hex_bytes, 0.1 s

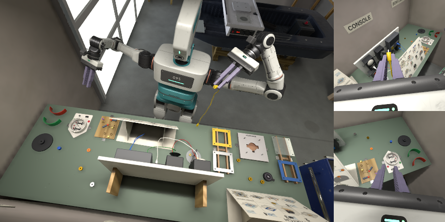R -451 807 682, -34 77 -55, -83 3 56, 25. L 262 546 486, -66 56 -51, -61 0 79, 13. Base. Camera 1112, 5 85 53, 100 -6 0

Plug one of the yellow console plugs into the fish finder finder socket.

800800800800800800CD579480E8B78197D3801FFF800800800
